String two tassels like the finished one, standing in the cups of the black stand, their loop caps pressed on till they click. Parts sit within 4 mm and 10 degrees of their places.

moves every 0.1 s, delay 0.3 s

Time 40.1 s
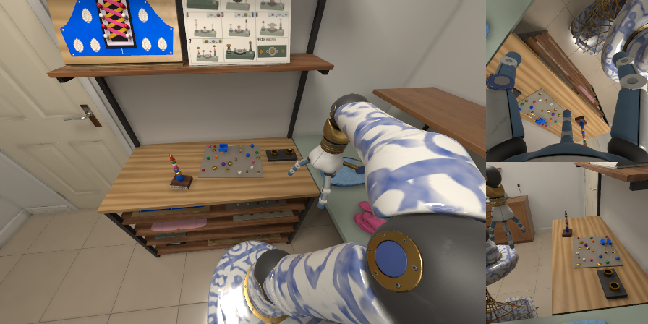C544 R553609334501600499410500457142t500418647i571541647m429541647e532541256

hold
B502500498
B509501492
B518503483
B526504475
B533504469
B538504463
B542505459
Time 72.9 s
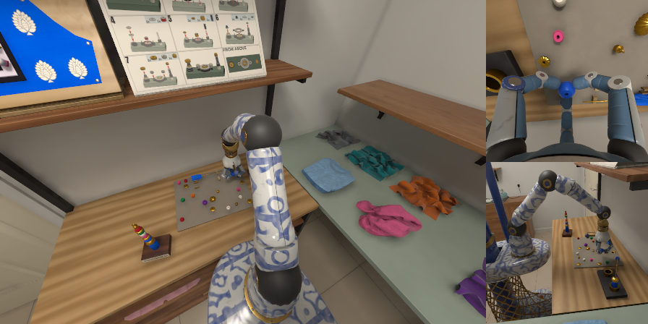C544 R486662396500600499403500525021t500481632i516508632m484509632e508559330

R535468517
R535467517
R535467517
R536471517
R536476517
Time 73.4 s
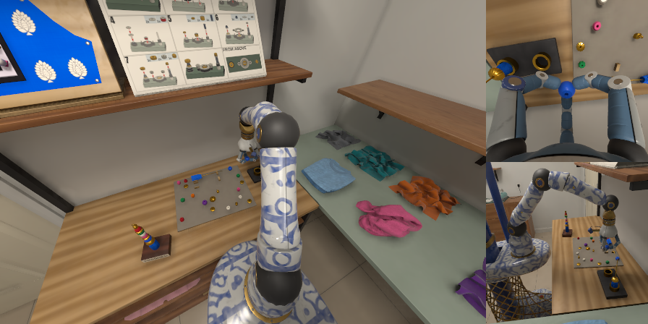C544 R503645405499600499403500525021t500481632i516508632m484509632e517558329

R537482518
R539488519
R539495519
R536499517
R527500513
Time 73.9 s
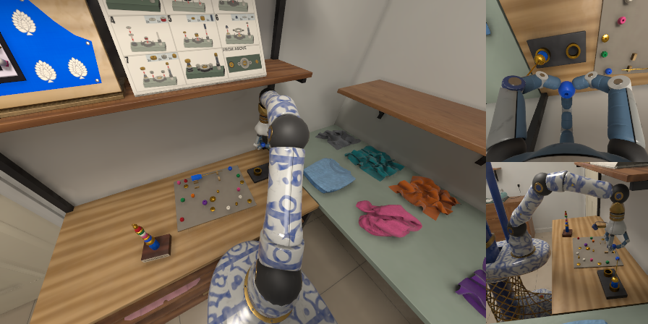C544 R526632416499600499403499525021t500481632i516508632m484509632e524563334

R518500509
R509500505
hold
hold
hold
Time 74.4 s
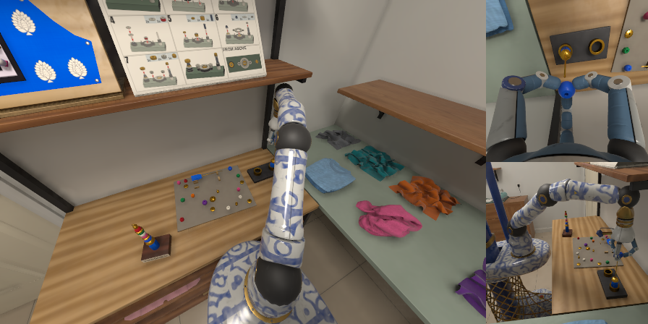C544 R537632421499600499403499525021t500481632i516508632m484509632e529572340

R500500499
R501501497
R501501496
R501501496
R501501497
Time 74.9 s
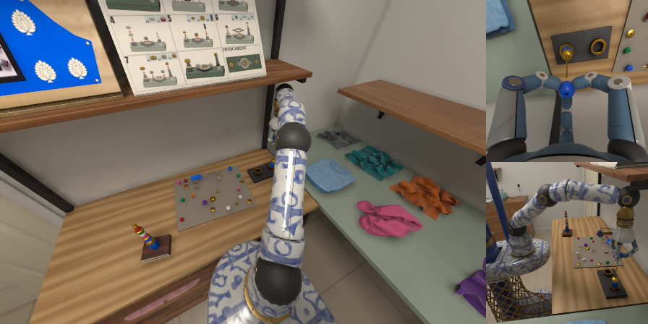C544 R538633420499600499403499525021t500481632i516508632m484509632e529571340

R501501497
R501501497
R501502498
R500504500
R500504500
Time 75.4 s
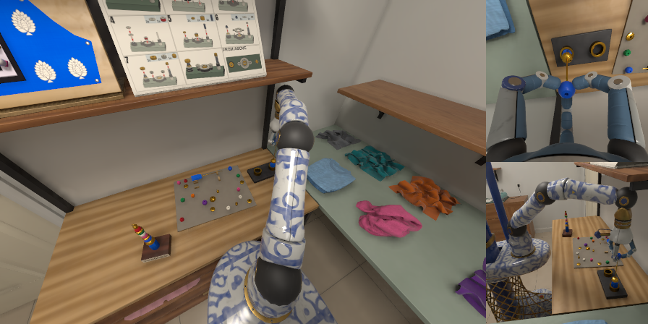C544 R538634419499600499403499525021t500481632i516508632m484509632e530569338

R500504500
R500504500
R500504500
hold
hold
